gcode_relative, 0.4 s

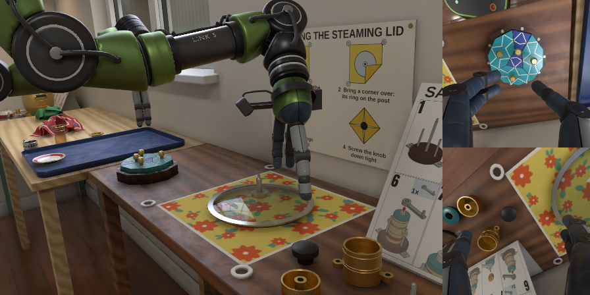R 598 -220 147, 0 0 -100, 18 98 0, 126, tips 0 -75 146, 12 74 147, -12 74 147. L 396 343 163, 1 0 -100, -3 100 0, 44, tips 0 31 145, 12 -30 147, -12 -30 146. Base. Camera 348 -803 368, 22 94 -26, 97 -24 -7

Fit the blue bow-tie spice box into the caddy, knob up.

T2 G91 G1 X3.2 Y-0.1 Z5.2 A0.0 B0.0 C0.0 S44.9
